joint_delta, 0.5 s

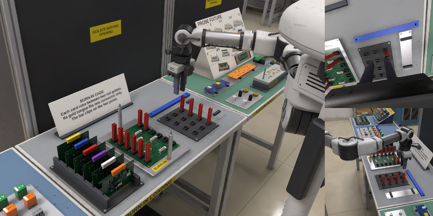R joints 50 95 -92 92 -84 88 -153, 787 -30 121, 0 0 -100, 26 -96 -1, 29. Torso joints 641. Base. Camera -121 686 737, 70 -49 -52, -55 -83 5

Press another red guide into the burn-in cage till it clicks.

R516487488480488489458500
